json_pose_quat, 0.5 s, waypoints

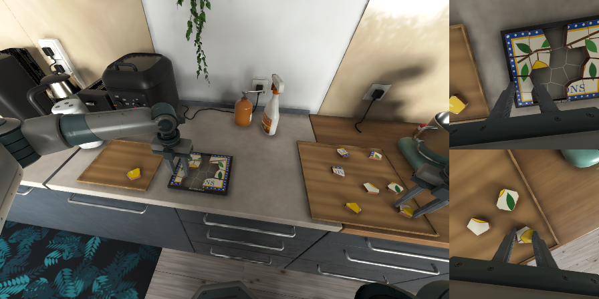R 333 -649 28, 0 0 -100, -80 -60 0, 39. L 565 122 28, 0 0 -100, -25 -97 0, 45. Base. Head -6 46. Camera 134 -11 588, 69 -7 -72, -10 -99 0
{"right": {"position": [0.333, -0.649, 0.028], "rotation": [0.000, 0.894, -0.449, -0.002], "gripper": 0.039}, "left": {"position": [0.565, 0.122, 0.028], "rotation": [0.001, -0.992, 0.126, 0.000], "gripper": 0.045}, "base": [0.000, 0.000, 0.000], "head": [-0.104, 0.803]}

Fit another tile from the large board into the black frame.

{"right": {"position": [0.340, -0.630, 0.057], "rotation": [-0.001, 0.886, -0.464, 0.001], "gripper": 0.000}, "left": {"position": [0.565, 0.123, 0.033], "rotation": [0.002, -0.992, 0.125, 0.000], "gripper": 0.060}, "head": [-0.101, 0.803]}
